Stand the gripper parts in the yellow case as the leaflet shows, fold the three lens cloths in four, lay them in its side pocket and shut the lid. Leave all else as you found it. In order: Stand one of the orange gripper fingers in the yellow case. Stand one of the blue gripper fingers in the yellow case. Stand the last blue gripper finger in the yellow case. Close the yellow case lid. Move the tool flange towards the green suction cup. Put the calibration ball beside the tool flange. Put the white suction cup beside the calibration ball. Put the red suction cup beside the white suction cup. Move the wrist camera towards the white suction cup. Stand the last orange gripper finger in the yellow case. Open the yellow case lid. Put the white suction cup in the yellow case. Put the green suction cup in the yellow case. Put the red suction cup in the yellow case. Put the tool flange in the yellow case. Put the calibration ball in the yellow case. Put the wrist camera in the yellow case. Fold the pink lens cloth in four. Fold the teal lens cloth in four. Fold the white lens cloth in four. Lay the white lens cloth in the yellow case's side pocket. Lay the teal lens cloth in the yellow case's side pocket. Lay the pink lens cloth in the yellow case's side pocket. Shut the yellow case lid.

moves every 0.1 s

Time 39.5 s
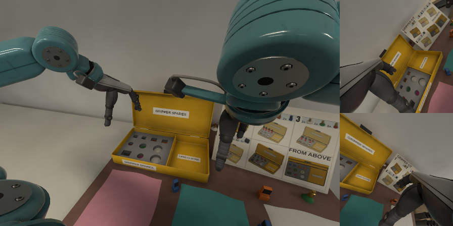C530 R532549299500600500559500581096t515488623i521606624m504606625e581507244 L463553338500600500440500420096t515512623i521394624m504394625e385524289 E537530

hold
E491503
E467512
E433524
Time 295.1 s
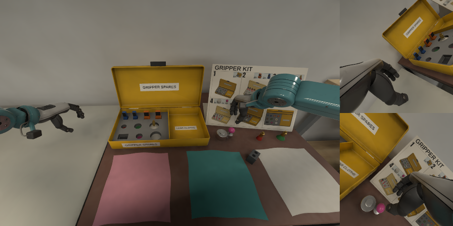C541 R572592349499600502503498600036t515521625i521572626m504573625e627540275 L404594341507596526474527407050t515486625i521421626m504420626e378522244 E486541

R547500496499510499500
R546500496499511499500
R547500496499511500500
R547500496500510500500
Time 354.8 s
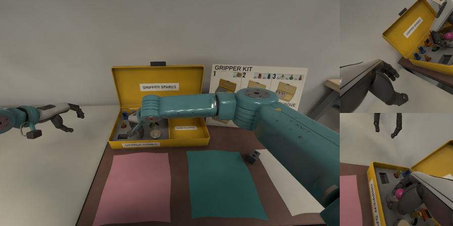C541 R465611341499600499433500574020t516528624i521564625m504561625e555553315 L404594341507596526474527407050t515486625i521421626m504420626e378521244 E486541

R500503500
R500503500
R500502500
R500502500
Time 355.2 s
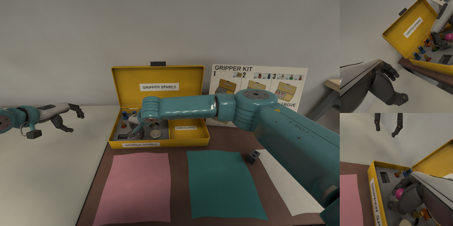C541 R465612341499600499433500574019t516528624i521564625m504561625e555554314 L404594341507596526474527407050t515486625i521421626m504420626e378521244 E486541

hold
hold
Rt501519495i500487496
Rt501521493i499486495m500493497
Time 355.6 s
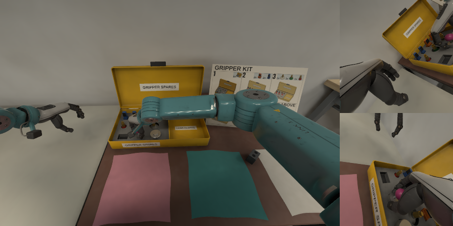C541 R465612342499600499433500574019t516528624i522564625m504561625e555554314 L404594341507596526474527407050t515486625i521421626m504420626e378521244 E486541

Rt501523493i499485495
Rt501524492i499484495m500492497
hold
Rt501515496i499490497m501495498
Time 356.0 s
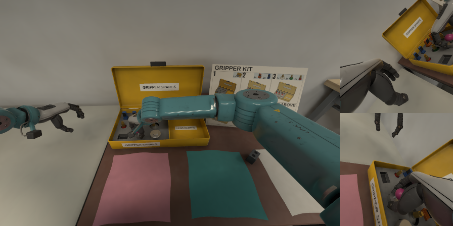C541 R465612341499600499433500574019t515528624i522564625m503561625e555554314 L404594341507596526474527407050t515486625i521421626m504420626e378521244 E486541

Rt500502500i499498500m500499500
Rt500499500i499501500m500501500
Rt500499500i500502500m500502500
Rt500499500i500502500m500502500
